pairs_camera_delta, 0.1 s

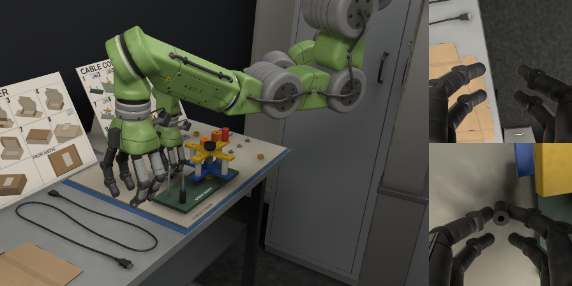R -142 81 1506, -6 91 41, 76 31 -57, 16, tips 18 -15 147, 18 17 147, -18 17 146, -18 -16 147. L -149 88 926, -7 91 41, 76 32 -56, 35, tips 18 25 147, 18 -25 147, -18 -25 147, -18 25 147. Base. Camera 737, 7 -91 -41

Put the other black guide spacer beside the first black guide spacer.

R: position x=+0 y=+0 z=+0 grip=-16 thumb thumb_x=+0 thumb_y=+3 thumb_z=+0 index index_x=+0 index_y=-1 index_z=+0 middle middle_x=+0 middle_y=-5 middle_z=+0 ring ring_x=+0 ring_y=+3 ring_z=+0 | L: position x=+0 y=+0 z=+0 grip=+1 thumb thumb_x=+0 thumb_y=+0 thumb_z=+0 index index_x=+0 index_y=+0 index_z=+0 middle middle_x=+0 middle_y=+1 middle_z=+0 ring ring_x=+0 ring_y=+0 ring_z=+0 | base forward=+0 left=+0 turn_left=+0.0
